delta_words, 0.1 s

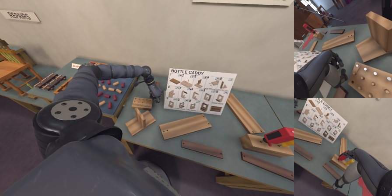R 546 331 13, 0 100 0, 20 0 98, 96, tips 15 -12 123, 21 106 124, 4 106 125, -13 107 122, -28 104 102. L 54 573 443, 0 100 3, -69 -2 72, 1, tips 17 -35 107, 18 -58 108, 7 -43 72, -10 -40 64, -21 -39 58. Base. Head 40 51. Camera 647, 0 77 63, 100 0 0

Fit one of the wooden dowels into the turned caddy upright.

R right 0t500500500 L left 35 down 12 away 6 tipnear 1 cw 8 tipleft 1 open 6t500503500i499495500m500500501r500499501l500500501 B500500500 E499500
